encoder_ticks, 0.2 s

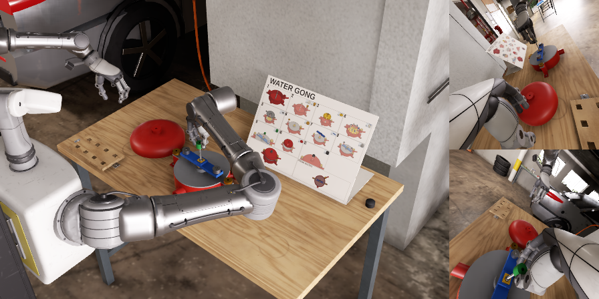R joints 70 45 -54 108 89 -67 -6, 617 -19 171, 1 -1 -100, 17 98 0, 17, tips 15 31 135, 26 64 135, 7 65 136, -11 45 64. L joints 97 89 -102 101 134 -47 -48, 607 402 176, 0 0 -100, -49 87 0, 46, tips 13 -19 134, 26 -81 135, 7 -82 136, -11 -43 71. Torso joints 676. Base. Camera -378 -1061 1273, 57 54 -62, 66 -75 -3
2848,2558,1434,3277,3056,1288,1975,17,15,31,135,26,64,135,7,65,136,-11,45,64,3150,3057,888,3199,3570,1510,1505,46,13,-19,134,26,-81,135,7,-82,136,-11,-43,71,676,0,0,2048

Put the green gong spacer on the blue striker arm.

2839,2557,1426,3286,3032,1298,1977,2,16,37,133,26,62,135,7,61,135,-11,45,65,3150,3057,888,3199,3570,1510,1506,46,14,-20,134,26,-81,136,7,-82,136,-11,-44,70,676,0,0,2048
